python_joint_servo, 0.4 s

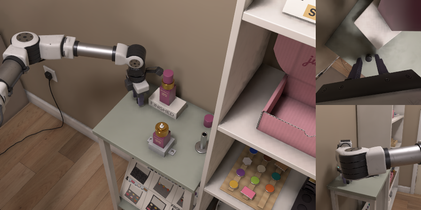R joints -46 84 96 92 97 84 150, 782 -7 24, 0 1 -100, -29 -96 -1, 37. Torso joints 634. Camera 217 -721 1095, 43 46 -77, 73 -68 0
arm.servo_j([-0.797, 1.460, 1.683, 1.612, 1.690, 1.469, 2.611])
arm.gripper.move(0.037)
torso.move(0.634)

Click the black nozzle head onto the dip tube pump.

arm.servo_j([-0.794, 1.450, 1.696, 1.605, 1.702, 1.457, 2.612])
arm.gripper.move(0.012)
